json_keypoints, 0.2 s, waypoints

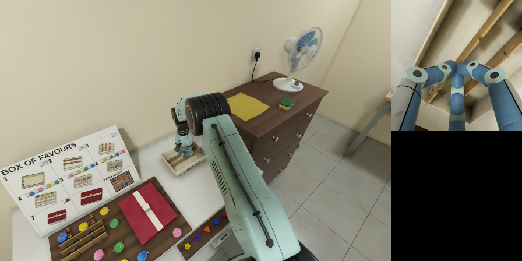R 578 -189 57, -10 -1 -99, 99 7 -10, 0, tips 0 -8 147, 5 5 146, -6 5 146. Base. Camera 36 159 779, 61 -46 -65, -60 -80 0
{"arm": {"points": [590.5, -187.3, 176.2, 568.1, -189.2, 57.9, 587.9, -187.8, 55.8], "thumb": [0.0, -7.9, 146.5], "index": [5.2, 5.2, 146.0], "middle": [-6.0, 4.6, 145.9]}, "base": [0.0, 0.0, 0.000]}

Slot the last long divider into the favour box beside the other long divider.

{"arm": {"points": [590.6, -188.8, 166.0, 565.6, -189.3, 47.9, 590.4, -187.5, 45.3], "thumb": [0.0, 7.6, 137.8], "index": [-11.7, -6.8, 133.0], "middle": [10.8, -6.4, 133.9]}, "base": [0.4, -0.5, -0.001]}
